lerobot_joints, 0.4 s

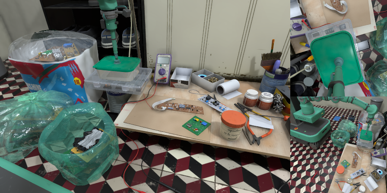R joints -6 81 -3 31 -24 82 -107, 836 84 266, 3 0 -100, -100 0 -3, 0. Torso joints 73. Camera 142 -387 621, 75 37 -55, 41 -91 -5
{"j1.pos": -6.2, "j2.pos": 80.8, "j3.pos": -3.0, "j4.pos": 31.2, "j5.pos": -23.7, "j6.pos": 82.1, "j7.pos": -107.3, "grip.pos": 0, "t1.pos": 72.9}

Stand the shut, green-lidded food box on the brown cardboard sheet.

{"j1.pos": -6.2, "j2.pos": 80.7, "j3.pos": -3.3, "j4.pos": 31.1, "j5.pos": -23.9, "j6.pos": 82.9, "j7.pos": -107.6, "grip.pos": 0, "t1.pos": 72.9}
